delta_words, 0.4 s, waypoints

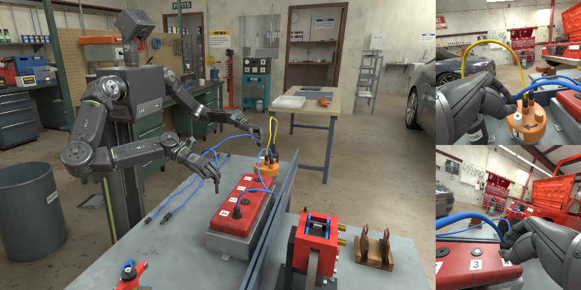R -15 430 842, 60 80 -2, 51 -40 -76, 10, tips 12 28 104, 20 51 105, 5 50 105, -9 36 47, -19 35 43. L 188 454 1258, 12 73 -67, -94 30 16, 4, tips 11 -28 104, 13 -51 105, 5 -38 53, -9 -36 47, -18 -35 43. Base. Camera 647, -1 35 94, 100 2 0

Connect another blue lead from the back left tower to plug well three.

R right 79 down 7 away 13 tipaway 21 cw 3 close 10t503516495i499493498m500492497r500500500l500500500 L right 60 down 7 near 23 tipnear 13 cw 8 tipleft 17 close 4t504482493i503518493m500500500r500501500l501501501 B500500500
